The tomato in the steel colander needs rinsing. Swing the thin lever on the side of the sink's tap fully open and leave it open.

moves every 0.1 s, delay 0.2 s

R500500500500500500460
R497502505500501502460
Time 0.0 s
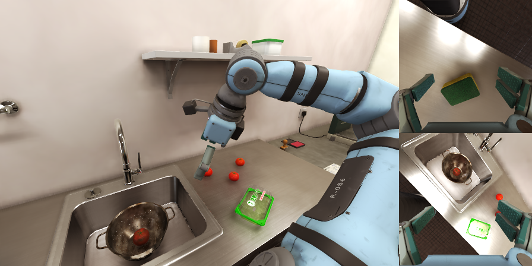C523 R505553340471590532521473594120e578518307 L364621257500600500443500418120e411581224

R491506513501502504460
R483512524501503508460
R476518533501504512460
R472521537501505514466
R470522537502505515500
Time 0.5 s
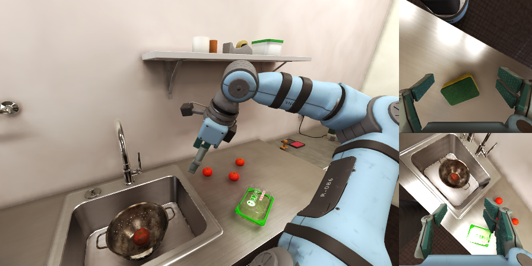C523 R500557348464587534526475593066e577523313 L364621257500600500443500418120e411581225

R469522536503505515500
R469522534504505514500
R469521534504506514500e479552523
R468521535504506514500e478552518
R468521535504507514500e469559515
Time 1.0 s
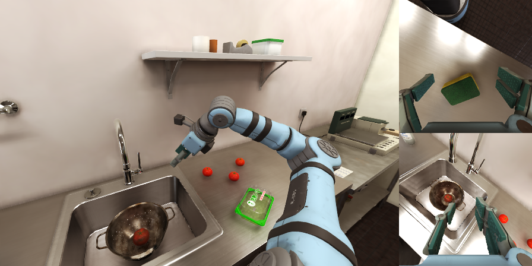C523 R484569367446575539540482590043e569550332 L364621257500600500443500418120e411581224

R467521535504508514500
R467522535503509513500
R467521535503509512500
R466521535503510513500
R467521534503511514500
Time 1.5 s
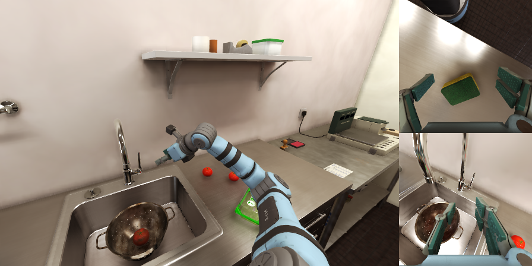C523 R467581386435559549554490584043e552580339 L364621257500600500443500418120e411581224

R467520535503512514500
R468520535503512514500
R471519530503511512500
R474519525504509511500
R480514517504507508500
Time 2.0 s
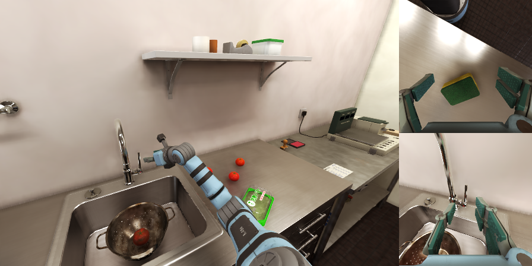C523 R448593406434540564570504571043e524600334 L364621257500600500443500418120e411582224

R485510511503505506500
R492506505502503504500
hold
R500500500
hold
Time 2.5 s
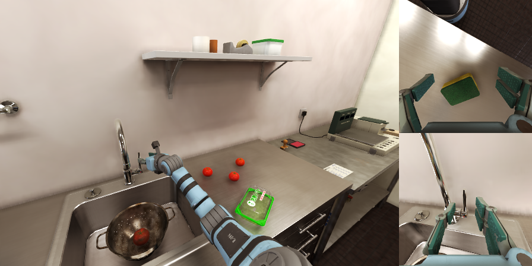C523 R441599411435531569575508566043e516603331 L364621257500600500443500418120e411581224

hold
R493502506
R484505515
R478506521
R478506521
R480506518
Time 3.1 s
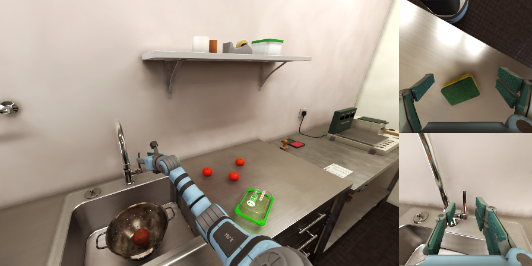C523 R437600415435531570575508566043e511601331 L364621257500600500443500418120e411581224

R484504515500501500488
R490502510
R495501506
hold
R500500501
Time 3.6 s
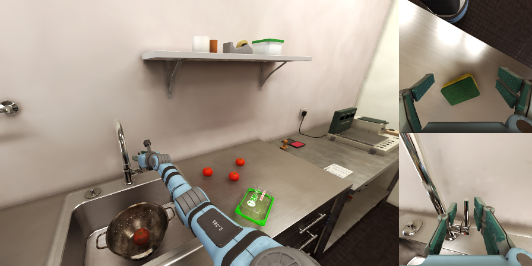C523 R428603424435531570575508566031e498587333 L364621257500600500443500418120e411581224

hold
R500500500500500500476
hold
hold
hold
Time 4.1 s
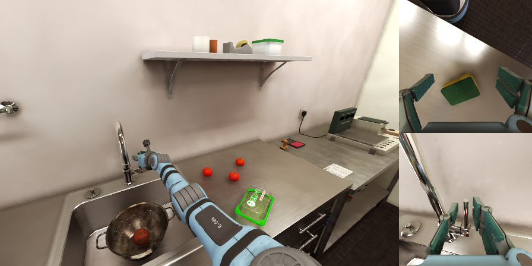C523 R428603424435531570575508566029e497585333 L364621257500600500443500418120e411581224

hold
hold
R500499498499500501496
R501499496500499500500
R503500492501498499500
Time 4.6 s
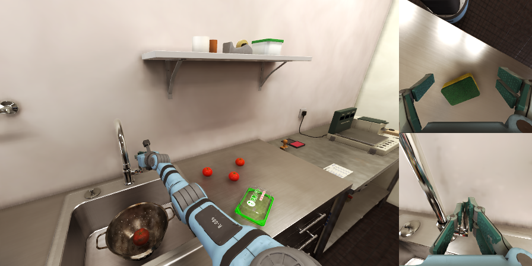C523 R428603424436531570575507566011e497585333 L364621257500600500443500418120e411581224

R506501487502496498500
R509502481503495496500
R510504478503494493500
R510506478503494492500
R510508479504494491500
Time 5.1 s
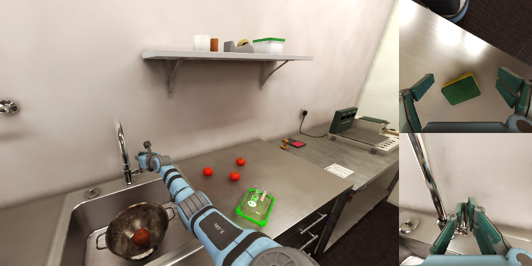C523 R430603421434528569573502569011e502593330 L364621256500600500443500418120e412581223

R510509481505494491500
R509510483506494491500
R508511485507495493500
R507509488506497497500
R506507491503498499500
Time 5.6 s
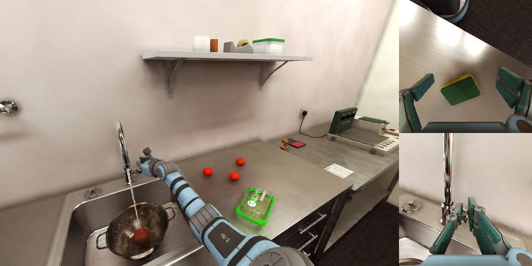C523 R433606414431527567564480574011e511603328 L364621257500600500443500418120e412581224

R505506492500499499500
hold
R505506492499500499500
hold
hold
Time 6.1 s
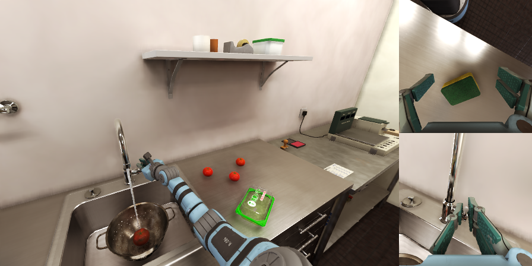C523 R434607413429522567563476574011e512604327 L364621257500600500443500418120e412581224

hold
hold
hold
hold
hold
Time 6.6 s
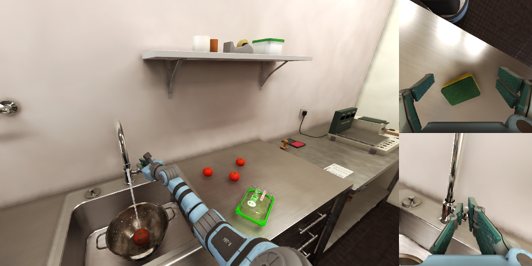C523 R434607413429522567563476574011e512604327 L364621257500600500443500418120e412581224

hold
hold
R505506493499500498513
R504504495
R501498499500500499529
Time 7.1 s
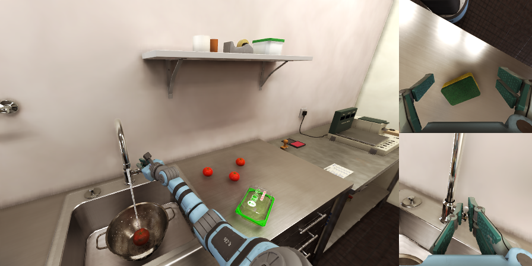C523 R434607413429522567563476574011e512604327 L364621257500600500443500418120e412581224

R498497503500500500500
hold
R499500501
R500499499499500500500
R505495494498500498500 L501499499
